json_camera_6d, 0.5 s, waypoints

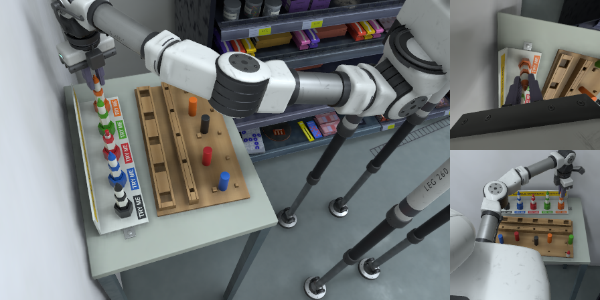R -309 -163 873, -10 56 82, 75 -50 43, 16. Base. Camera 776, 11 -56 -82
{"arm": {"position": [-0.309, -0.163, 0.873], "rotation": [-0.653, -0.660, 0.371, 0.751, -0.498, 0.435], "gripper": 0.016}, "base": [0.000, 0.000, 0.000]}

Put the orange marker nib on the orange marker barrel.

{"arm": {"position": [-0.309, -0.164, 0.875], "rotation": [0.324, -0.761, 0.562, 0.941, 0.322, -0.106], "gripper": 0.008}, "base": [0.000, 0.000, 0.000]}
